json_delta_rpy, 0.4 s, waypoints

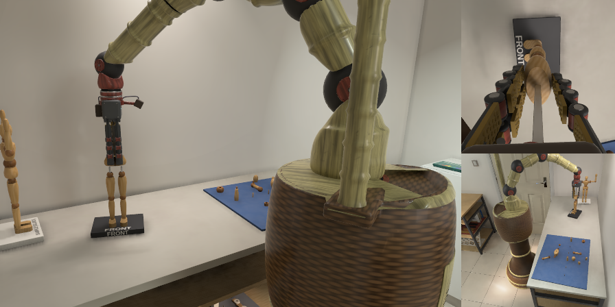R 721 83 1064, 0 -1 -100, 74 -67 0, 35. Base. Camera -144 776 1341, 52 -82 -24, -84 -54 3

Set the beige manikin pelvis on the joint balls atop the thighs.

{"arm": {"position": {"x": -0.1, "y": 0.0, "z": -7.1}, "grip": 0.00}, "base": {"forward": -0.1, "left": -0.2, "turn_left": 0.0}}
